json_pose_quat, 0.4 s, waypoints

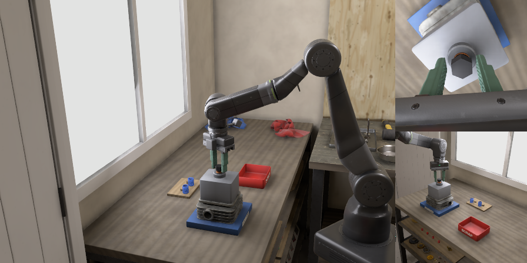R 454 303 204, 0 -1 -100, -99 -12 0, 40. Base. Camera -633 1105 785, 79 -52 -31, -56 -83 -4
{"arm": {"position": [0.454, 0.303, 0.204], "rotation": [0.004, 0.748, -0.664, 0.001], "gripper": 0.040}, "base": [0.000, 0.000, 0.000]}

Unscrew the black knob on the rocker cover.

{"arm": {"position": [0.454, 0.303, 0.203], "rotation": [0.001, 0.744, -0.668, 0.004], "gripper": 0.000}}
